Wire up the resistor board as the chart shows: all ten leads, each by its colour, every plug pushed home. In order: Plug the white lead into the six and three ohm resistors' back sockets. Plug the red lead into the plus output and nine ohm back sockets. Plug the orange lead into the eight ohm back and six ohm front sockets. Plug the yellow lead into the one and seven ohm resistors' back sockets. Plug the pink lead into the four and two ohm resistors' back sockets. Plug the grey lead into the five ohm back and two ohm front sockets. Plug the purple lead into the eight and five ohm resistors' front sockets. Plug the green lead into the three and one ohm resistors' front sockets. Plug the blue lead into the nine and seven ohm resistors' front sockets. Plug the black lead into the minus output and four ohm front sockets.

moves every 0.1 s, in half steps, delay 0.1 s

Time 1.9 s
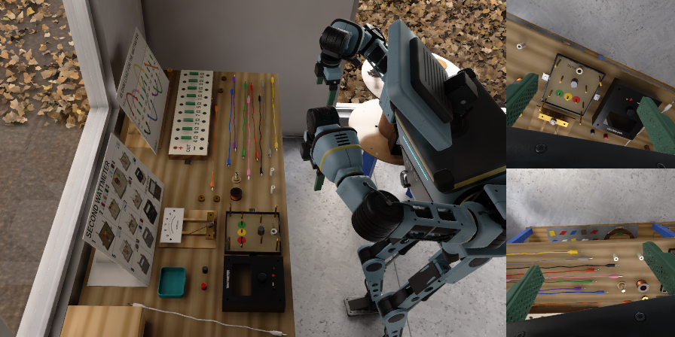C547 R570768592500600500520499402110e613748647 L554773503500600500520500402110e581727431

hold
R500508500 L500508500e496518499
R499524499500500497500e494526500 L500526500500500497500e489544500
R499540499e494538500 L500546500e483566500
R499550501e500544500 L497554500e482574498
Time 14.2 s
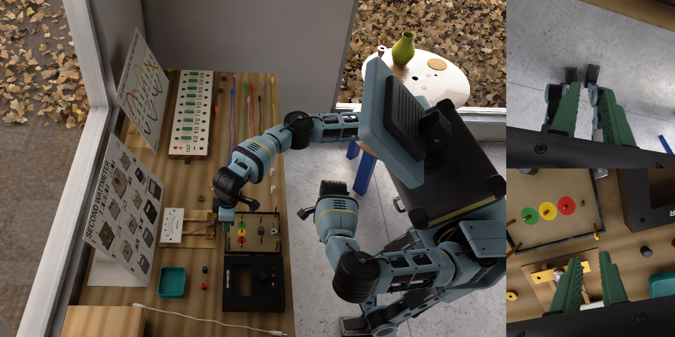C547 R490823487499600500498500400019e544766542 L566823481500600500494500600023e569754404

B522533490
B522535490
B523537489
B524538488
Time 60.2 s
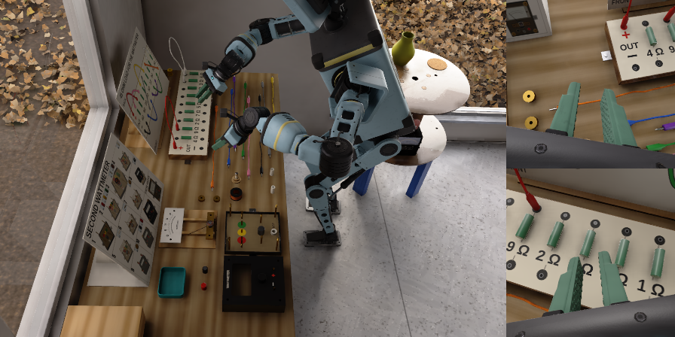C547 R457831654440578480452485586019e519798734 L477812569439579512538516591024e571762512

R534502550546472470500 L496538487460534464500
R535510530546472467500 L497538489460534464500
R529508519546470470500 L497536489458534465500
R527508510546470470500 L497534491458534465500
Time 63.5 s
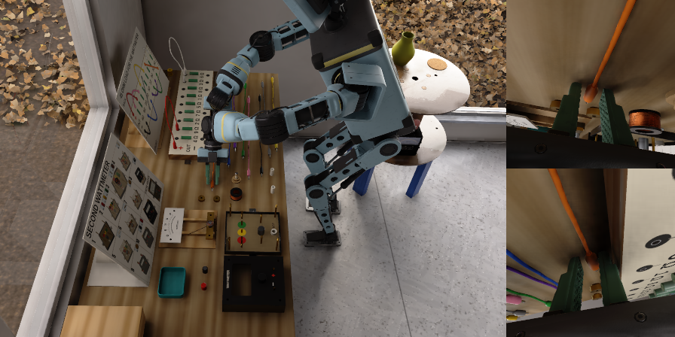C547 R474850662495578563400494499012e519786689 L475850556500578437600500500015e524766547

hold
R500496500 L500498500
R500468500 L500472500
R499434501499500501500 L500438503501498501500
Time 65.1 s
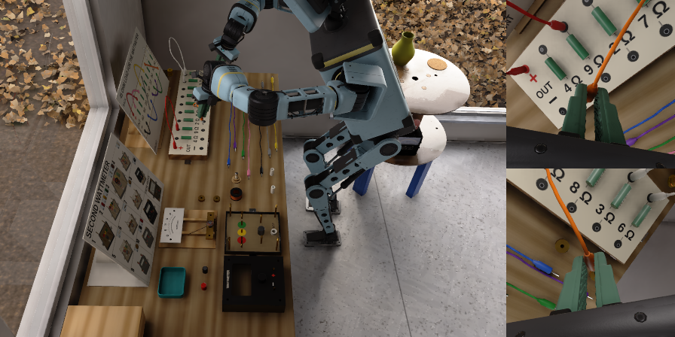C547 R472822699466594509429469563010e522768760 L459825625471596495576526559010e517759562

R493492576460530530500 L459502639540472531500e479526567
R491492578460530530500 L456502636542472532500e480528575
R490494579460530530500 L455506635542470532500
R487496579460530530500 L453508633539470532500
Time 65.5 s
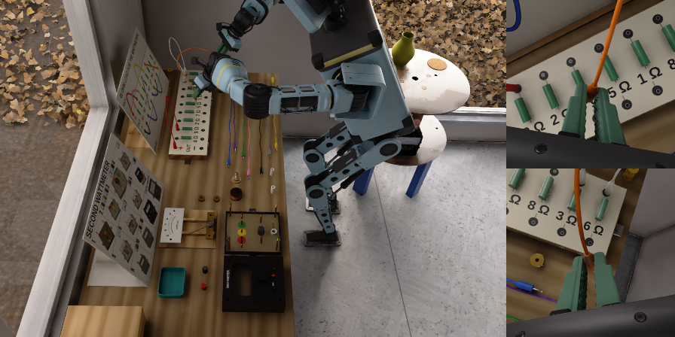C547 R471820716446584492453477585010e541773782 L451825655450586515556519581010e512765576

R484500579460530530500 L449518632539472532500
R483502575463528528500 L445524622538474530500
R483506555471520519500 L450534590528480523500
R484510532483512511500 L458536554515488516500
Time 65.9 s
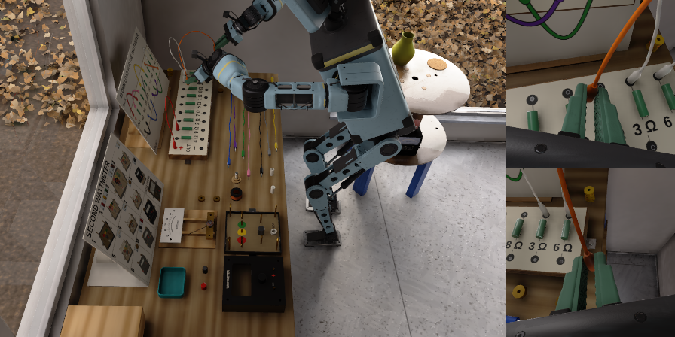C547 R468820732427567485476496597010e561776794 L441829683431568524536503593010e512776598

R488508514493506507500 L473526521507494510500
hold
L497502497
hold
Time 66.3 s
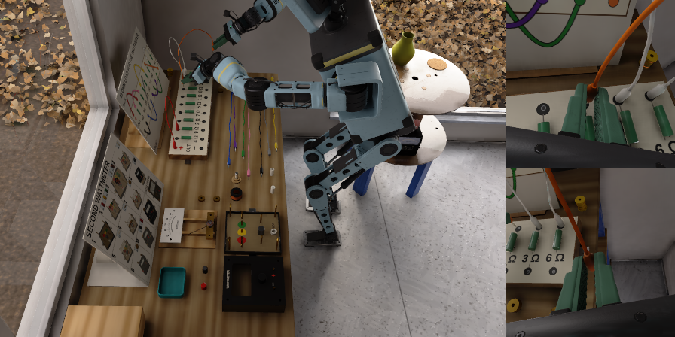C547 R466822735424563484480500598010e564777795 L437833688426563525532500595010e514782608

hold
hold
L496508499
L496516499
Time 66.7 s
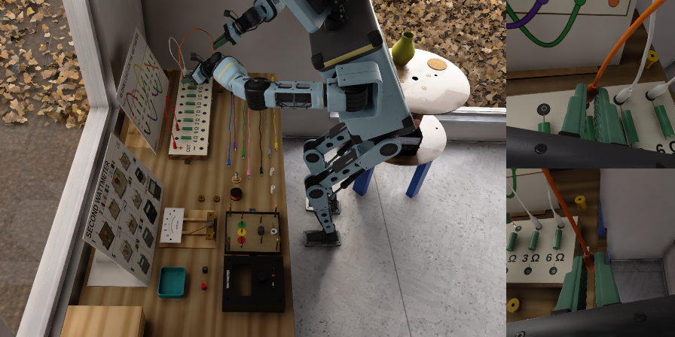C547 R466822735424563485480500598010e564777795 L436833687426563525532500595010e514782608

L497522500
L499522499
L500520500
L499522499
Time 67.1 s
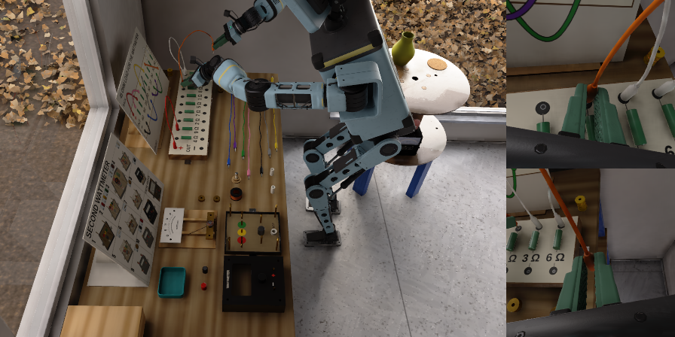C547 R466821735424563485480500598010e564777795 L436837687426563525532500595010e515785609

L499530499
L499530499
R497502500 L499536499500500497500
L499542499
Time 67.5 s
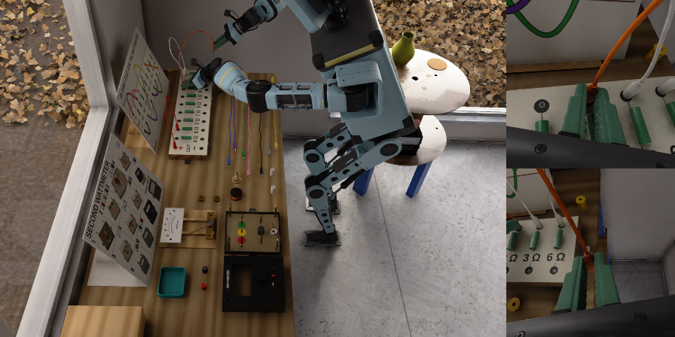C547 R467821735423562485480500598010e564777795 L436839687425561525532500595010e515786609

L499534499
hold
L499528499
L499520499
L499510499e498490507
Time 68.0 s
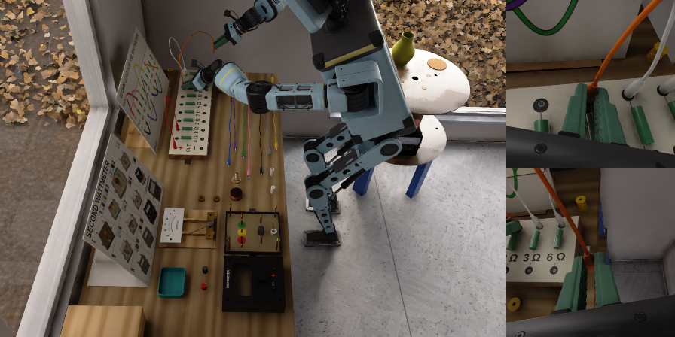C547 R466821734423563485480500598010e564777795 L436840687424560526532500595010e516788609

L499502499
L500500500
hold
L500498500
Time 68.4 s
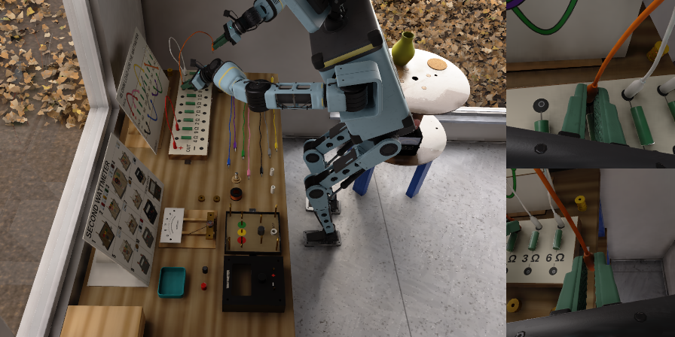C547 R466822735424563485480500598010e564777795 L436840687426562525532500595010e515786609

hold
L500498500499500499500
hold
L501500499500500500514
hold
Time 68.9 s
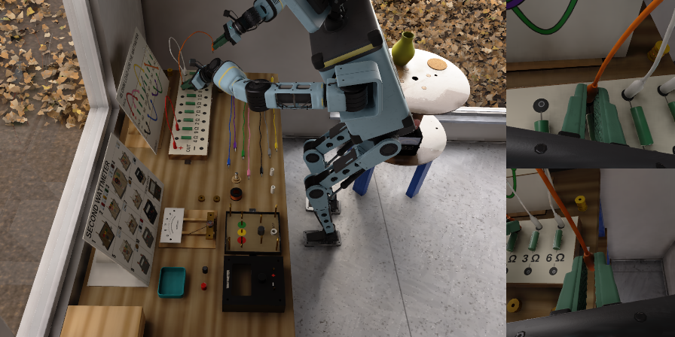C547 R466822735424563485480500598010e564777795 L436840687426563525532500595010e515786610

hold
L500500500499500499500
R500496500 L511490497
R500488497500498500500 L536472491
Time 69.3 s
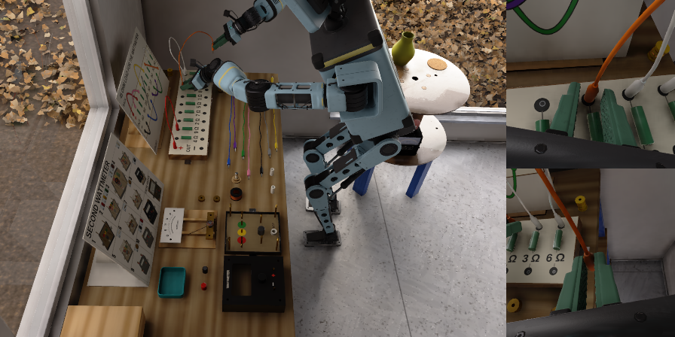C547 R466822735424563485480500598010e564777795 L436840687426563525532500595024e515786609

R503482492500496500500 L563458479500498500500
R503484483500492500500 L584448472
R503492477500490500500 L597446471500496500500
R503500472500486500500e492494497 L604444470500494500500e493468443
